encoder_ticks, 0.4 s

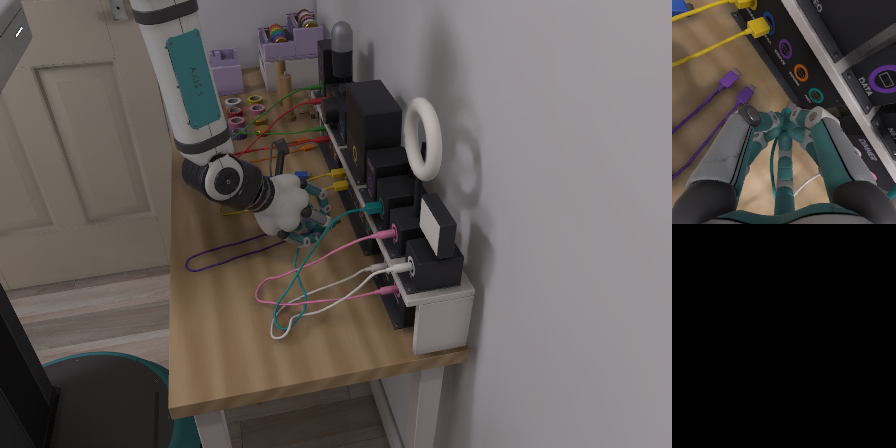R joints 23 64 110 -53 -42 116, 608 -87 72, 66 30 -69, 19 -95 -24, 10, tips 0 -13 145, 11 -4 144, 7 10 144, -6 12 145, -11 -5 144. Torso joints 820. Base. Camera 470 -896 682, 16 78 -60, 97 -22 -2
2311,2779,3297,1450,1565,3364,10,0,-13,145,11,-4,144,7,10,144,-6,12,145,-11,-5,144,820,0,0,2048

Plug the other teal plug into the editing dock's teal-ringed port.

2234,2770,3325,1738,1571,3313,0,0,-12,144,9,-3,143,6,8,143,-6,8,142,-8,-2,143,820,0,0,2048
